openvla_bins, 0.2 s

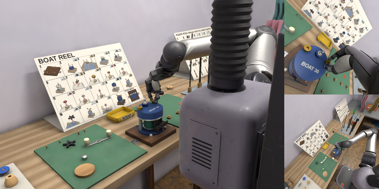R 42 18 862, 6 94 34, -58 -24 78, 5, tips 14 27 104, 13 52 105, 6 36 59, -9 34 53. Base. Camera 429, -5 -94 -35

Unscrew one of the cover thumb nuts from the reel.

127 128 127 123 53 100 0 128 128 128 128 128 128 128 128 127 128 128 127 128 128 128
